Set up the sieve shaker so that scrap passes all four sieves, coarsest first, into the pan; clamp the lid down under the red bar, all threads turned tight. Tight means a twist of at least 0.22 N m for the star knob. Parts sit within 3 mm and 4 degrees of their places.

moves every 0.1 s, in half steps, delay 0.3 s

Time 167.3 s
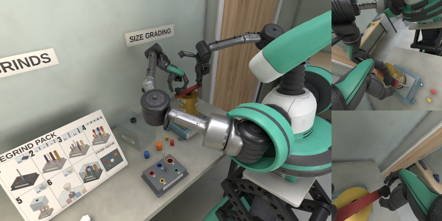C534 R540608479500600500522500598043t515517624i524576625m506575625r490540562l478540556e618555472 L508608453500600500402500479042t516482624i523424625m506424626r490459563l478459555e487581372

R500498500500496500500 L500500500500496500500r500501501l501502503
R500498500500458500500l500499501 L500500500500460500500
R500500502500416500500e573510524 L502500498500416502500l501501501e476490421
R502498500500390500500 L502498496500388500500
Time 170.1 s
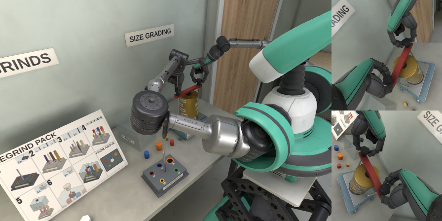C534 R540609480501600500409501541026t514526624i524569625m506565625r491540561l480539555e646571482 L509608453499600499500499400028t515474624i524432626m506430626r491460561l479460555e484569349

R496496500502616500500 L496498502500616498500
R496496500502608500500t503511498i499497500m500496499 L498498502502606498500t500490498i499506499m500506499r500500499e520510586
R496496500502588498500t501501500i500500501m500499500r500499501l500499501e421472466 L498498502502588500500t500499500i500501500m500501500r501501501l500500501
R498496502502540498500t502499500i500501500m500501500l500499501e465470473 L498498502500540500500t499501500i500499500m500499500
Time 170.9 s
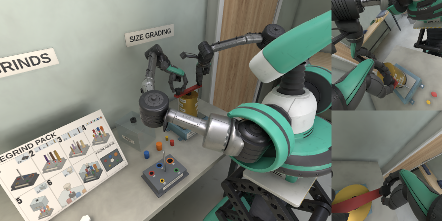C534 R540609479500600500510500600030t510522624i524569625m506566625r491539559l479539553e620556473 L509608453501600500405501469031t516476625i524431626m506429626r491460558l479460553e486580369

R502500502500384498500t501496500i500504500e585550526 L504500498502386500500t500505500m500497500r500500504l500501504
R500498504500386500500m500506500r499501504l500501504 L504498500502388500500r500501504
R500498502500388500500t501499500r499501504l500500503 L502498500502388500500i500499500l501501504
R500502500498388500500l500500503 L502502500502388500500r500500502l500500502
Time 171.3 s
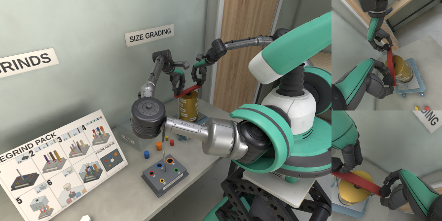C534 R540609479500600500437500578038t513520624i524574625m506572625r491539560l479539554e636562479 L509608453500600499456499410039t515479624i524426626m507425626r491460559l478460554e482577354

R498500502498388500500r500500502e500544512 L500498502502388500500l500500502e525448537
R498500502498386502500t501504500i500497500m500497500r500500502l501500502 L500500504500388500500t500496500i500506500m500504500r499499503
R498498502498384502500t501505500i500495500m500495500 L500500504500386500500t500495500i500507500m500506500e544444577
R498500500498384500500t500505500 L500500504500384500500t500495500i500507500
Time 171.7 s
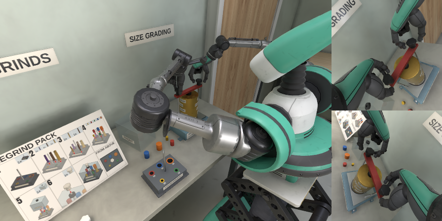C534 R540608479501600500401501510043t514518624i524575625m506576625r490540564l478539558e646572483 L509608453500600500532500405043t515482624i524424626m507424626r491461563l479461558e484567349

R498500500498384500500t500504500i500495500m500495500e406516498 L500498504498382500500t500495500i500506500
R498498498498398500500t500504500i499500500m500495500 L502498502498398500500t500496500i500502499m500500499
R498498498500460502500t500504500 L504498498498460502500t500499500i499504499m500502499
R502502498500528500500t500501500i500497500m501500500 L504502496498528502500t501493498i499506498m500507498r500500499l501500499
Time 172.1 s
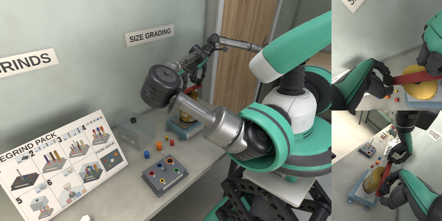C534 R539609480501600500424501435034t515522624i524572625m506571625r490540566l479539559e637580485 L509608454501600501591500458033t515477625i524430626m507428626r490460566l478461559e492557363

R504498500502580500500t500506499i500494499m500498499r500500499l500500499 L502500494498580500500t501486496i499510498m499511497r500500497l501500497e462516435
R504496498502604500500t501512497i500491498m500495498r500500497l500500497e592478502 L502500494498604500500t501481494i499512497m499511496
R504498498500614500500t502519494i499489497m500491496 L502500494498614500500t500482495m499510497r500500497
R502494498500616502500t504517495m500493497r500500497 L502498494500616500500t499482495m500510497r500500497l501499498
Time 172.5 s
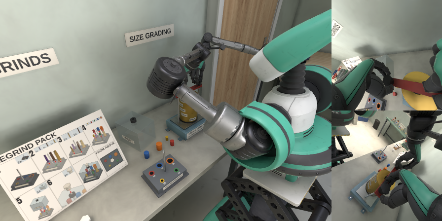C534 R539609480500600500434500424030t515525624i524572626m506569626r490540566l479539559e629581484 L509608454500600500596500472029t516475624i524432625m507429625r490460565l479461559e496555371

R502494496502614502500t504518495i498489498m500492498r500500497l501501498 L502498492500616500500i498511497l501499498e462554427
R500494496502610504500l501501498 L500500492500614500500r500500497l501499498e473552449
R498494496502610502500m500494498r500500497l501501498e490444482 L498500494500612500500r500499497l500500498e479548477
R498494496502610502500t504517496i498491498r500501497l500500498 L498498496500612498500
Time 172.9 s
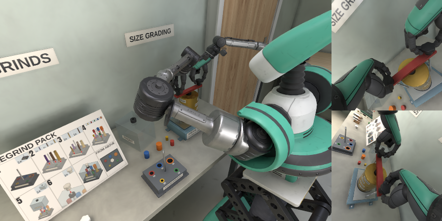C534 R540609480502600500400502494024t514528624i524569625m506565624r490540562l479539557e644576484 L509608453500600499547500412027t516474624i524433625m506430625r490460562l479460556e487562355

R496494496502612502500t505514496i499492498m500497499l500500498 L496498498500614498500r500499497l500500498
R496494498502614502500t505512497i499494498m500498499r500501497l500500498e419444474 L494500500500616498500
R494494500502616500500t506510498i499495499m500499500l500501498 L496498500500616498500
R494494500502614500500t505508498i499497499m500500499 L496498502502614498500t500485496i499509498m500508497r500499499l500499499e516518588
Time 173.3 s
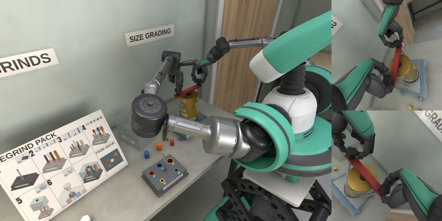C534 R540609479501600499424501566024t513527624i524568625m506564624r490540559l479540554e644566481 L509608453499600499471499404027t515474624i524433625m506430625r490459559l479460553e483572349

R494494500502598500500t502504500i500499500m500500499r500500501l500500501 L496498502502600498500t500494499i499503499m500503499r500499500l500499500
R494494500504576500500t500501500i500501500m500501500 L496498502500576498500t499500500i500499500m500499500r500500501l500500501
R496494502502546498500t501500500i500502500 L498498502500544500500t499501500i500499500m500498500
Rt502500500i500503500m500501500 L498498502500518500500t499502500i500499500m500498500
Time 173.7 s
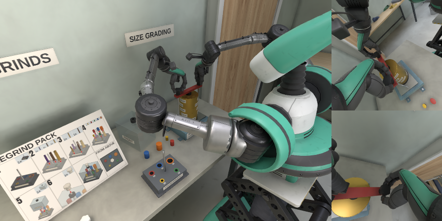C534 R541609479500600499494501600026t512525624i523567625m506565625r490541557l478541552e627557475 L509608453500600500411500454028t516475624i524433625m506431625r490459557l478459552e483579362

R498496500t503500500i500503500m500502500 Lt499502500i500498500m500498500
Rt503498500i500505500m500506500r500500501 L500500500t499505500i500495500m500495500
Rt504495500i500505500m500510500r500500502l500500502 Lt499505500i499493499r500500502l501501502
Rt504495499i500504500l500500503 Lm500497500l500501504
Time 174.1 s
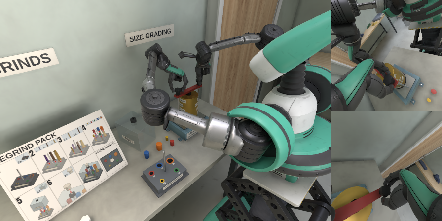C534 R540609479500600500521500598032t510522624i524570625m506567625r490541558l478540553e618555472 L508608453500600500402500480033t516477624i524430626m506428625r490459558l478459553e487580371

Rt503497500m500504500r500501504l500500503 Li499498500r500501506
R500500500500496500500t501500500r500500504l500500503 L502498500500496500500l500500503
R500500500500458500500e536500511 L502498498500458500500r500500504
R500500500500416500500l500500502 L502500498500414502500r500500502l501500502e474488421
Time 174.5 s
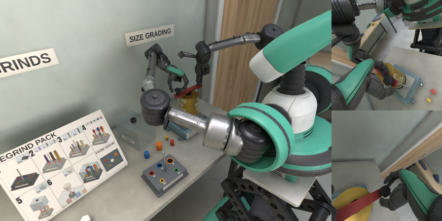C534 R540609479500600500521500598043t515517624i524575625m506576625r490541560l478540555e617555472 L508608453500600500402500479043t515481624i524424625m506424625r490459560l478461555e487580372

R502498500500390500500r500500502 L502500496500388500500r500500502
R502496500500384502500e603534531 L506496496502384500500
R502498502500386502500r500499502l501499501 L504496498502386500500l500500501
R502498502500390502500 L504498500502392500500e505456446
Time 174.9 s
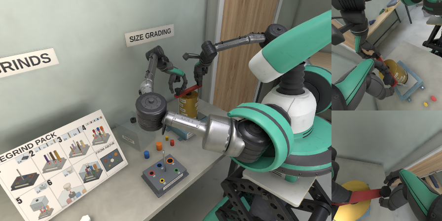C534 R539609479501600500483501599043t515517624i524575625m506576625r490541564l478540558e624556474 L508608453499600499417499444043t515482624i523424626m506424625r490460565l479461558e484579364

R500500502500392500500l501499501 L502500500502394498500
R498498502500394500500 L502500500502394498500
R498498502498392500500 L502498502502392500500
R498498502498390502500 L502498502500390500500e529444545
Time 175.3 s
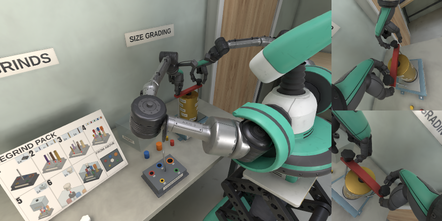C534 R540609479501600500418501557043t515518624i524575625m506576625r490540566l479539559e642564480 L509608453499600499482499402043t515482624i523424626m506424625r490460566l479461559e482573349

R498500502498388502500t500505500i500495500m500495500e466552515 L500498504500388500500t500495500i500505500m500505500
R498500500498386502500 L500500504500384500500
R498500500498384500500t500505500i500495500 L500500504500382500500t500495500i500505500m500505500e554454593
R498500500500384500500t500504500i500498500m500495500 L502500502498382500500t500496500i500506500m500505500
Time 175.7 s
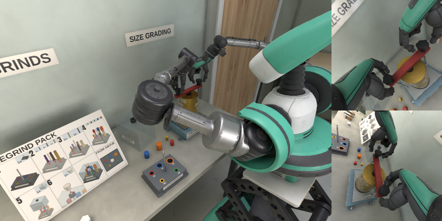C534 R539608480501600501401501484043t515518624i524575625m506576625r490540566l479539560e645574483 L509608453501600500555500416043t515482624i523424626m506424625r490460566l479461559e486563352

R498500500500414500500t500504500i500500499 L502498500498416500500t500496500i500501500m500500499
R500500500500482500500t500504500i500499500m500496500 L504500498498482500500t499500500i500501500m500501500
R502498498502548500500i500497500m500499500e546492505 L502500496498546500500t501494499i500504499m500504499r500500499l500500499e481504466
R506498498502590500500t500509497i499493499m500497498r500501498l500500498 L502498494498588500500t501487497i499508498m500508498r500500497l500500497
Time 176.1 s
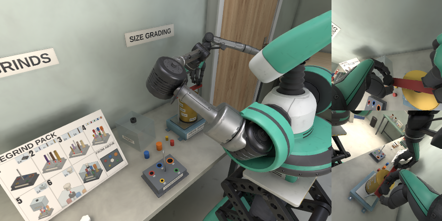C534 R539609480500600500443500418032t516523624i524572626m506569625r490540566l479539560e630581485 L509608454500600501598500482032t515476625i524430626m506429626r490460566l479461559e496554369

R504498498500608500500t502516495i499490498m500493497r500500497 L502498494498608500500t501482495i499510497m500509497l501500497
R502498498500614502500t503518495i499490498m500492497l501500497e580470494 L502498496500614500500t500482494i499510497m500510496r500500497e450546413
R502496498500614502500t504518495i499489498m500492498r500500497 L502498494500614500500t500483495r500500497l501499498
R502496496502612502500t504518495r500500497l501501497 L500498494500612500500l500500498
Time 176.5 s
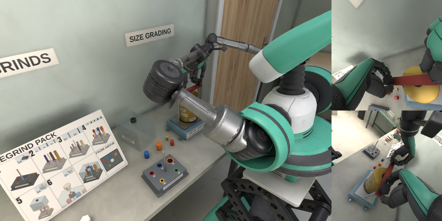C534 R539609480501600500418501443028t514526624i524571625m506568625r490540565l479539559e634581485 L509608453500600500586500449029t516474624i524431626m506430625r490460564l478461558e494555365

R500496496502612502500 L500498496500612500500r500500497l500500498e473554459
R498496496502612502500t505519495r500500497l500500498 L500498496502610498500r500500497l500500498
R496496496502612502500l500500498e456446485 L498496498500610498500e484560510
R496496496502612502500t506518495i498492498r499500497l500500498 L498498500500612498500r499499497l500499498
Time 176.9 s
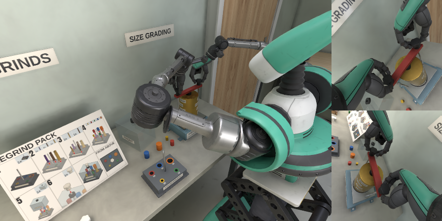C534 R540609480502600500402502519025t514527624i524569625m506565624r491540562l479540555e646575483 L509608453499600499523499403028t516473624i524431625m506430625r491460561l479460555e485565351

R494496496502614502500t506517496i498494499m499497499l500500498e419446476 L496498500500616498500
R494496498502616502500t507516496r499501498l500501498 L496496502500616498500
R494496500504610500500t505511498i500496499m500498499r500501499l500500499 L498496502500610498500t501489497i499506499m500506498
R492496500504592500500t501503500i501499500m501499500r500500501l500500501e415478470 L498498502500592498500t500497500i500501500m500501500r500500501e524506579
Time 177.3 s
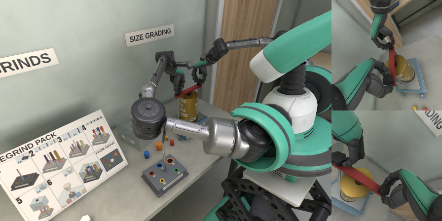C534 R541609479501600499444502583025t513526624i524568625m506564624r490540559l479540553e639565480 L509608453499600500447499415028t515474624i524432625m506430625r490460558l479460553e482576352

R494496502502556500500t501500500i501501500m501501500e447470469 L498498502500556500500t499500500i500499500m500499500l500500501
R494496502502492500500t502499500i500502500m501501500e506474486 L500496500500490502500t499501500i500498500m500498500
R496496502502436500500t503500500i500503500m500502500e554496511 L502498498500434502500t499501500i500498500m500498500
R500496500500408500500t503500500i500503500m500502500 L502500498500406500500t499502500i500498500m500497500
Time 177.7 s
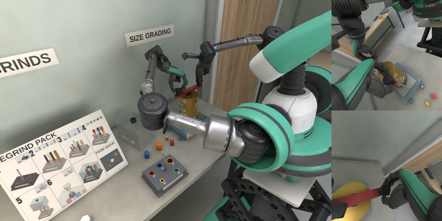C534 R540609479500600499510501599027t510524624i524568625m506565625r490540558l478540552e622558475 L509608453501600500405501469030t516475624i524431625m506430625r490459557l478459552e485581368

R502496502500402500500t502496500i500507500m500508500r500500502l501500501 L502500498500402500500t500505500i500495500m500495500r500500502l500500501
R502498502500402500500t502496500i500505500m500510500r500501503l501499504 L502500500502402500500t500505500r500500503l501501504e490474434
R500500502500402500500t502502500i500495500m500501500r500500507l500499506 L502500500502402500500t500495500i499505500m500504500r500500508l501502506
R500500502500402502500t502503500i500495500m500501500l500499505 L504498498502402498500t500494500i499505500m500505500
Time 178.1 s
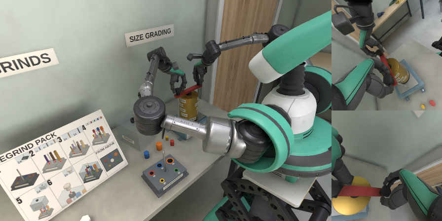C534 R539609479501600500468501595033t513521625i524571625m506568625r490540559l478540553e628557476 L508608453500600500427500431034t515477624i524428625m506427625r490459558l478459553e483580360

R500500500500402502500t501502500i500495500m500501500r500500504 L504500498500404498500i500505500e509458480
R500498502498402500500t500504500m500499500 L502498500500404500500t500499500i500501500m500501500l500500501
R498498502498420500500t501512498i499496499m500495499r500501499l500501499 L500498502500420500500t500493498i499505499m500504499r500500499
R500500500500472502500t501519496i499492498m499490498r500500497l501500497 L498500500502472500500t501485496i499508498m500508498r500500497l500500498
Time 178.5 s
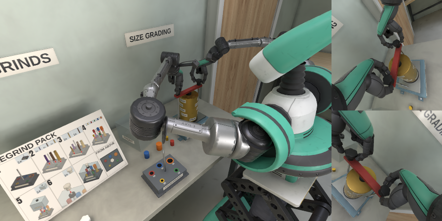C534 R540609480501600500415500552036t515520625i524569625m506573625r490540565l478539559e643566481 L509608453500600500488500401032t515475625i524429626m506427625r490460566l479461559e482574349

R500500498500528502500t501520494i499490497m499491497e504482494 L498500498500528500500t502481494i499510497m500510497l501500497
R498500496500568500500t501519495i499488497m500493498r500500497l501501497 L498500496500568500500r500500497
R498498496500588500500t503519495i498487497m500495499r500500497l501501497 L496500498500586500500t501481495i499509498m499509497r500500497l501499497
R496498498500596502500t505518495 L496498500500594500500t501482495m499510497
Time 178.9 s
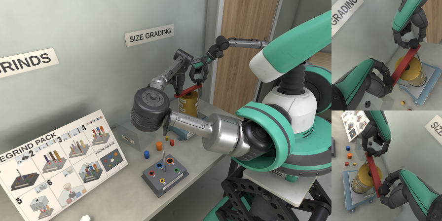C534 R540609480500600500401500517028t515525624i524570625m506567624r490540564l479539558e647573483 L510608453500600500524500403028t515473624i524431625m506429625r490460564l479461558e484568350

R496498498500598502500t507519495r500500497l500500498e442454483 L496498500500596500500r500500497l500500498e495530530
R496498498500598500500i498489497l500500498 L496500502500596498500i498510498m500509497r500500497l500500498
R496498500502598500500 L496500502500596498500
R496498500502598500500t508520495r500501497l500501498e413466472 L498500502500596498500t499481495r500499497l500499498e512516574
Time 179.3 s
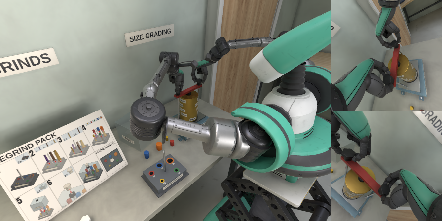C534 R540609479500600500428500570026t511525624i524568625m506565624r490540561l479540554e643566481 L509608453499600500465500406028t516473624i524431625m506429625r490460561l479460555e482575349

R494498500502592500500t506513497i499493498m500498499r500500499 L498498504500592500500t499488497i499506499m500506499r500500499l500500499
R494498500502576500500t501503500i500499500m500499500r500500501l500500501 L498498504500576500500t500497500i500502500m500501500r500500501l500500501
R494498502502556500500t500499500i500501500m500501500 L498500504498556500500t500501500i500499500m500499500
R496498502500532500500t501499500i500502500m500502500 L500500502498530500500t499501500i500499500m500498500
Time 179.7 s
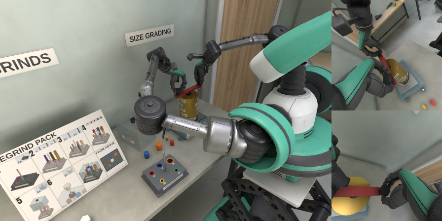C534 R540609479500600500488501599027t511525624i524568625m506565624r490541558l479541552e628558476 L509608452500600500414500449028t517473624i523432625m506430625r490459558l479460553e483580361

R496500502500512500500t503499500i500503500m500502500 Lt499501500i500498500m500498500
Rt502499500i500503500m500503500 Lt499502500i500498500m500497500
Rt503496500i500506500m500507500r500500502l500500501 Lt499506500i500495500m500495500r500500502l500500501
Rt504496500m500507501l500499503 Lt498507500m500497500l501501502
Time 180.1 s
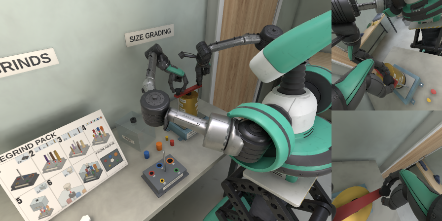C534 R540609479500600500521500598031t509522624i524569625m506567624r490540559l479540553e618556473 L508608453500600500402500480032t518476625i524430626m506428625r490460560l478460554e486581372

Rt505496500m501505501r500499503l500499504 Lt498505500r500501503l501502503
Rt503499500r500499503l500499504 Lr500501503l501501503
R500498498500492500500r500500502l501499502e506494498 L500498500500492500500r500500502l500500502
R500498498500470500500t500501500m500501500r500500502l500500502e526496505 L500498500500470500500r500500502e489494470
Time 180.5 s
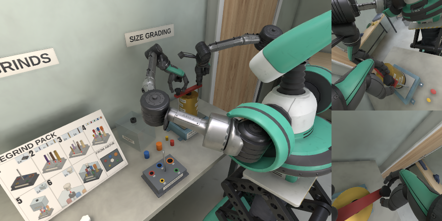C534 R540609479500600500521500598042t513518624i524575625m506574624r491540561l479540555e617556473 L508608453500600500402500479042t516481625i524425626m506424625r490460561l479461555e486581372

R500498500500444500500 L500500498500442500500r500500502l500500501
R502498500500414500500r500500502 L502498498500414500500r500500502l500500502
R502500500500396500500e593524530 L504498498500394500500e482482412
R502500500500388500500 L504498498502386500500
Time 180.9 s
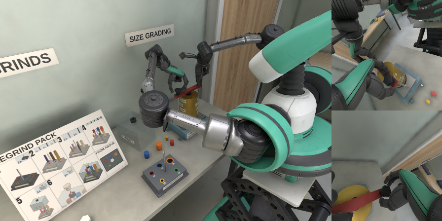C534 R539609479500600500507500600043t515517624i524576625m506575625r491540564l479539559e619556473 L508608453500600500406500466043t515482625i524424626m506424625r490460564l479461558e486580370

R500498500498386500500 L504498498502386500500
R500500500498386500500e573552520 L502500498502388500500e505458456
R500500502498388502500 L502500500502390500500t500496500i500504500m500503500
R500498502498390502500 L502500500502390500500t500490500i500506500m500509500
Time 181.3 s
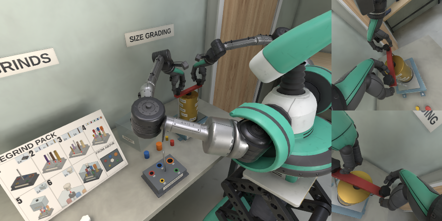C534 R540609479501600500439500579043t515518624i524576625m506576625r491540566l478539559e636561478 L509608453500600499454499411043t515482625i524424626m506424625r490460566l479461559e482577354

R500498502498392502500 L502498502502392500500t500489500i500506500m500511500e523448531
R500500500498390502500 L500498502500406500500t500495500i500501500m500501500
R500500498498386500500t500503500i500497500m500498500 L498500500500428500500i500502500m500502499
R498500498500384500500t500508500i500492500m500492500e430528508 L498500498500458500500t501490497i499506498m500506497r500499499l500499499
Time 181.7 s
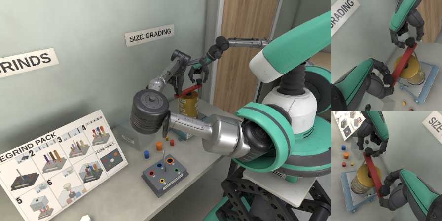C534 R540609479501600500401501512043t515518624i524576625m506576625r491540566l478539559e646571482 L509608453500600500529500404034t515477625i524428626m506427626r490460566l479461559e484568349

R496500498500388500500t500502500i500498500m500498500 Lt502480494i499512497m500511496r500500497l501500497
R498500498498404500500t500507499i500497499m500498499r499501499l501500499 Lt503474491i498514496m500514495
R500498500498426500500t501513497i499494498m500496498r500500498l501500497 Lt502482495i499510498m500509497r500500497l501499497
R500498500500460502500t502524493i499487497m500489497r500500497e464494493 Lt502481494i498510498m499510497r500500497l501499497
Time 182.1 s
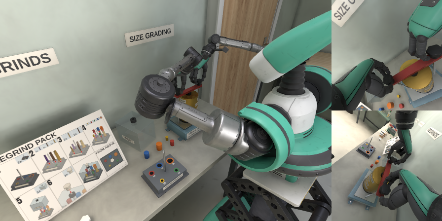C534 R540609480500600501422501437035t515522624i524572626m506572625r491540566l478539559e638579485 L509608453500600501566500425029t515474624i524430625m506429625r490460565l478461559e488561356

R500498500502490500500t502523493m500489497r500500497 L500498500500504500500t502478493i498512497m499511497
R502498498502520500500t501518495m500492498r500500497l501500497 L500498498500520500500t502477492m499511496r500500497l500500498
R502498498500546500500t500514496i499490498m499494498r500500497 L500498498500540500500t503475492i498513497m500512496r500500497l500500498
R502498498500572500500i498491498r500500497 L500498498498564500500t502476492m500511496l500500498e483526464
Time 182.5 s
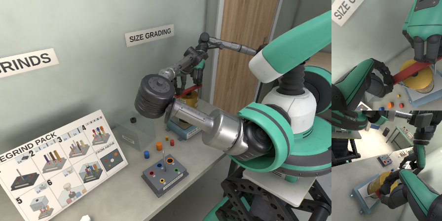C534 R539609479499600500455499410029t516527623i524571625m506569624r490540563l479539557e624581484 L509608453500600500566500425028t515473624i524431625m506430625r491460561l479460555e488561356

R500498498500592500500t502515496r500500497l500500498 L500498498498582500500r499499498l500499498
R500498498500600500500 L500498498500592500500
R500498498500602502500r500501498l500501498e564470492 L500498498502592498500e486538482
R498500498500602502500t503516496 L500498500500592498500t500476492i499514496r500499499l500499499
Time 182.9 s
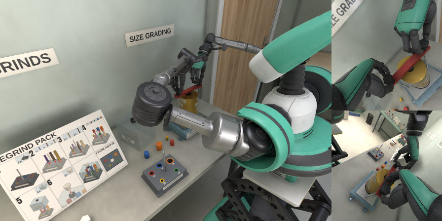C534 R540609479501600500426501433029t514526624i524570625m506569624r491540560l479539554e632580484 L509608453500600499538499407028t517473624i524430626m506431625r491460558l479460553e486565352

R498500498500604502500t503519495i499490498m500493498r499501499 L500498500500590500500
R498500500500604500500t504522494i499489498m500492498r499501499l500501499e504454486 L500498500500578500500
R496500500500602500500t504524493 L500498500502558500500r500499499
R496500500500602500500r500501499 L500498500502534500500t501479493i498511497m500509497
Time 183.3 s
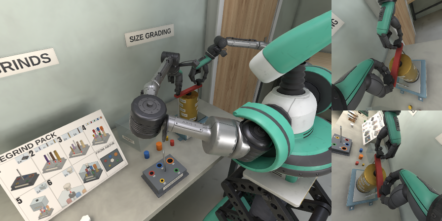C534 R540609479500600500400500499029t514525624i524569625m506568624r491540558l479540552e646574483 L509608453500600499474499403028t516473624i524431625m506431625r490459557l478459551e483572349

R496500500500604500500t505525492r500501499l500501499e442448481 Lt501477492i498512497m500510497r500499499
R496500502502604500500i498491497 Lt500475491r500499499
R496500502502604500500
R496500504502604498500r500502499e407462468
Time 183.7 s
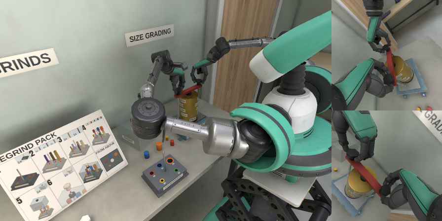C534 R540609479500600499424501565028t513525624i524568625m506567624r490541557l479541551e644566481 L508608453500600501443501418028t516474624i524431625m506431625r490458556l478458551e482577353

R496500504502602498500
R496498504502588498500t508525493
R498500504500566498500e439488474
R498500504500538498500t512525492
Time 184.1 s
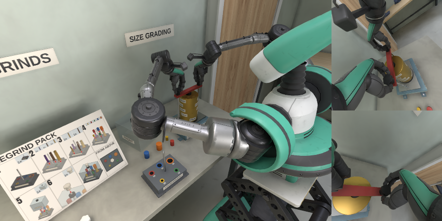C534 R540609479500600499486501599028t511525624i524567625m506567624r490543556l478542551e628557476 L509608453500600501442501418028t515473624i523431625m506430625r490457556l478458551e482577353

R500498504
Rt514525492
hold
Rt515524493m500491497
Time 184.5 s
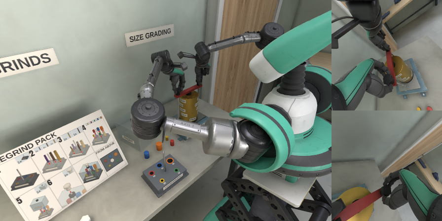C534 R539609479500600500525500597027t509525623i524567624m506568624r490543555l478542550e617554471 L508608453500600501442501418028t515473624i524431626m506430626r490457556l478458551e482577353

hold
Rt515525492i498491498 L500498502
L498498502498500500500
hold
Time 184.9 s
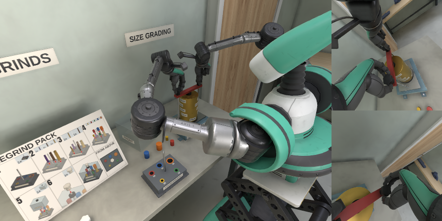C534 R539609479500600500525500597027t510525624i524567625m506568624r490543555l478542550e616554471 L508608453500600501442501418028t515473624i524431626m506430626r490457556l478458551e482577353

hold
R498500506500492500500t511520495i498493498m500494498 L500498502
R496500506500484500500t504507499i499498499m500498499
R498500506500486500500t500499500i500501500m500501500
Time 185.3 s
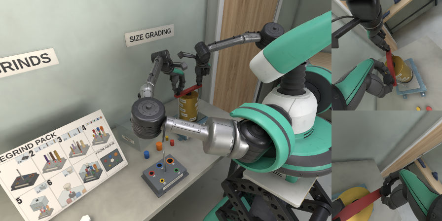C534 R540609479500600500525500597028t512525624i524568625m506568624r490543555l478542550e616554471 L508608453500600500443500418028t515473624i524431626m506430626r490457556l478458551e482577354

Ri501501500m500502500
Rt500499499i501502500m500502500
R498500500500498498500i500503500m500503500
R500500500500480498500t502496500i500506500m500506500r500499501l500499501e514496502
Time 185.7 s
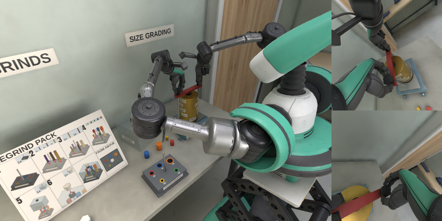C534 R539609479499600500516500599031t511522624i523568625m506569624r490543555l478542550e619554472 L508608453500600500443500418028t515473624i524431625m506430626r490457556l478458551e482577354

R500500500500458498500t504496501r500499502l501497503
R502498500500432498500t504496501m500503501r500498506l500499504
R502498500500414500500t503499501m500501501r500499504l500499503e575522528
R502498500500406500500t501501500i500501501r500498507l500500506
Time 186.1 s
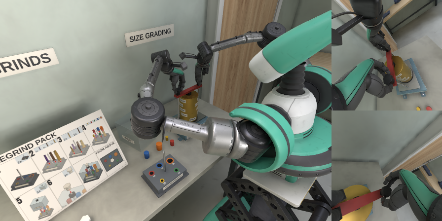C534 R539609479500600500507500600039t512519624i524573625m506573624r490543556l478541551e619554472 L508608453500600500442500418028t515473624i524431626m506430626r490457556l478458551e482577354

R502500500500408500500e581532524
R502500500500422500500r500499505
R502500500498440500500
R500500500498466500500
